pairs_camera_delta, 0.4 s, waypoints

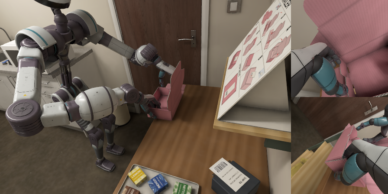R 62 103 1075, 52 80 29, 41 -53 74, 12, tips 23 40 153, 29 73 152, 5 72 153. L 161 -80 1190, 16 81 57, -95 -3 32, 74, tips 21 -9 153, 30 -103 154, 6 -103 154. Base. Camera 1576, -16 -80 -58

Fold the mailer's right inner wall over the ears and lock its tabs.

R: position x=+3 y=+1 z=+2 rotation rx=+0.4 ry=+0.4 rz=+0.1 grip=+24 thumb thumb_x=-2 thumb_y=-9 thumb_z=+0 index index_x=+1 index_y=+20 index_z=+2 middle middle_x=+0 middle_y=+11 middle_z=+1 | L: position x=+2 y=+11 z=+10 rotation rx=+0.4 ry=+0.6 rz=-0.4 grip=+4 thumb thumb_x=-1 thumb_y=+3 thumb_z=+1 index index_x=+0 index_y=+0 index_z=+0 middle middle_x=+0 middle_y=+0 middle_z=+0 | base forward=+0 left=+0 turn_left=+0.0
